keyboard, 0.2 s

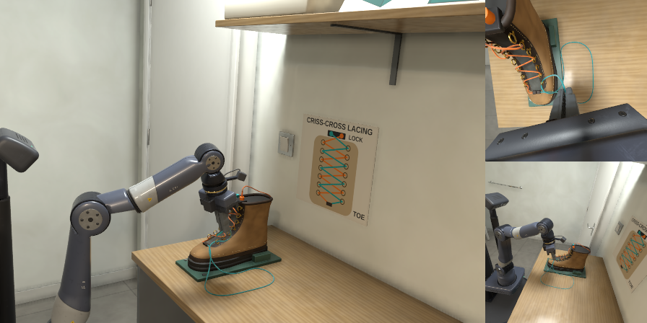R -25 473 1267, 22 95 21, 71 -1 -70, 4. Base. Camera 642, 1 21 98, 100 -6 0

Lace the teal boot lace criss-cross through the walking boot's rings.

> a2 r12 w6 i4 e14 x4
